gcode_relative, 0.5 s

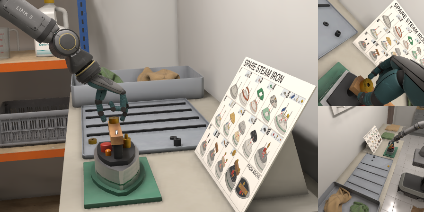R 506 46 149, -2 0 -100, 100 -7 -2, 20, tips 13 17 104, 13 62 105, 5 36 62. Base. Camera 453 -1154 467, 14 96 -24, 99 -15 -4

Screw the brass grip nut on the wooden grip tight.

G91 G1 X0.6 Y-0.5 Z1.0 A-0.4 B-0.2 C33.4 S20.2
